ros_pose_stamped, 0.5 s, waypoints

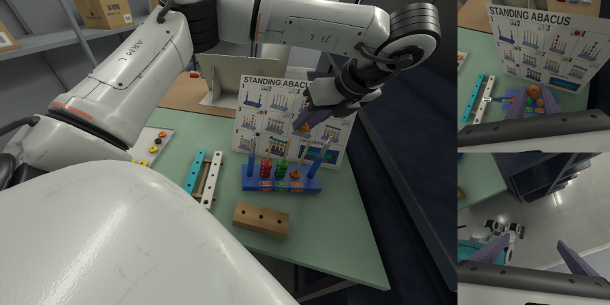R 251 -340 286, 0 0 -100, 0 -100 0, 128. L 557 195 221, 27 42 -87, 83 -56 -1, 35. Base. Head 46 44. Camera 127 58 492, 50 52 -69, 72 -70 0
right_pose: {position: {x: 0.2506, y: -0.3403, z: 0.2865}, orientation: {x: 1.000, y: 0.000, z: 0.000, w: 0.000}}
right_gripper: {position: 0.1280}
left_pose: {position: {x: 0.5574, y: 0.1946, z: 0.2205}, orientation: {x: -0.854, y: -0.452, z: -0.227, w: 0.126}}
left_gripper: {position: 0.0347}
base: {forward: 0.0000, left: 0.0000, turn_left: 0.000}
head: {pan: 0.800, tilt: 0.768}

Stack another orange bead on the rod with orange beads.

right_pose: {position: {x: 0.2506, y: -0.3400, z: 0.2868}, orientation: {x: 1.000, y: 0.000, z: 0.000, w: 0.000}}
left_pose: {position: {x: 0.5624, y: 0.1856, z: 0.2235}, orientation: {x: -0.853, y: -0.454, z: -0.228, w: 0.120}}
left_gripper: {position: 0.0001}
base: {forward: -0.0002, left: 0.0000, turn_left: 0.000}
